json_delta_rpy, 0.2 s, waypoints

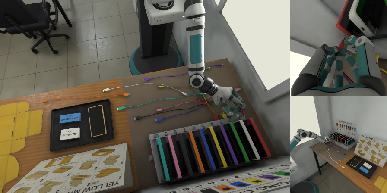R 846 190 920, 67 72 -18, -32 7 -94, 1, tips 0 -11 146, 36 -12 147, 10 4 147, -1 3 149, -8 -4 151. Base. Camera 977 -294 1599, -38 6 -92, 20 98 -2

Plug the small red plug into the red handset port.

{"arm": {"position": {"x": 5.5, "y": 0.9, "z": -2.9}, "rotation": {"roll": -2.7, "pitch": 0.5, "yaw": 0.2}, "grip": 0.00, "thumb": {"thumb_x": 0.0, "thumb_y": 6.1, "thumb_z": -3.3}, "index": {"index_x": -7.9, "index_y": 2.7, "index_z": -2.3}, "middle": {"middle_x": -10.6, "middle_y": -4.6, "middle_z": -5.2}, "ring": {"ring_x": 4.8, "ring_y": -9.7, "ring_z": -5.7}, "little": {"little_x": 14.8, "little_y": 6.4, "little_z": -7.7}}, "base": {"forward": 0.0, "left": 0.1, "turn_left": 0.0}}
